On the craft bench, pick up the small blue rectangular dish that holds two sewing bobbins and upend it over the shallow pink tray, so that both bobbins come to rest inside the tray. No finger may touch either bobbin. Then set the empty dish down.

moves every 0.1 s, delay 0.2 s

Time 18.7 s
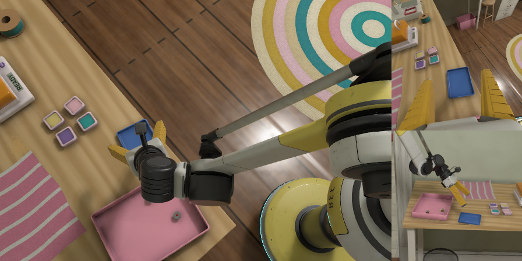C570 R460713325467573560588500548111e550591282

done
